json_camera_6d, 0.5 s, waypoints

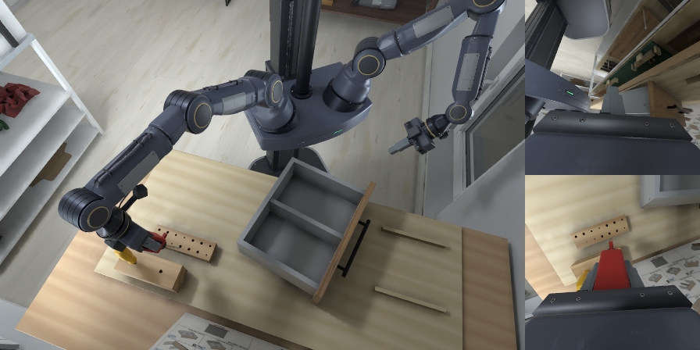R -287 167 770, 21 46 86, 83 38 -40, 42. L 453 -85 1065, -65 46 60, 13 85 -51, 0. Base. Camera 988, -2 -51 -86
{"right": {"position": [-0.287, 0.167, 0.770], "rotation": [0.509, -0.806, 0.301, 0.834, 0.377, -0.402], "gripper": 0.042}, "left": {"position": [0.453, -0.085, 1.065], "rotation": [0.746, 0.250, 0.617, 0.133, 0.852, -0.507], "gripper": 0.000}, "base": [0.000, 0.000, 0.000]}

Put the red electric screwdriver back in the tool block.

{"right": {"position": [-0.298, 0.183, 0.735], "rotation": [0.332, -0.757, 0.563, 0.943, 0.266, -0.198], "gripper": 0.032}, "left": {"position": [0.453, -0.085, 1.065], "rotation": [0.746, 0.250, 0.617, 0.133, 0.852, -0.507], "gripper": 0.000}, "base": [0.000, 0.000, 0.001]}
